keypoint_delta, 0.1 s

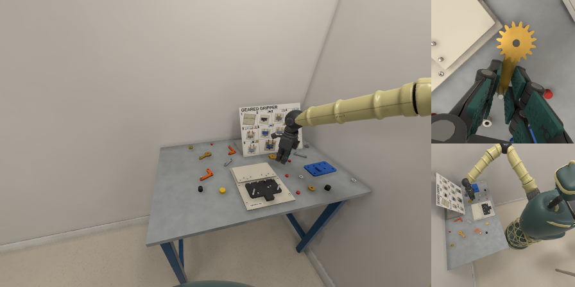R 360 509 597, 0 100 0, 70 0 71, 16. Base. Camera 576, 0 57 82, 100 0 0

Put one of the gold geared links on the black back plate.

R482492488517500506484500492 B500500500
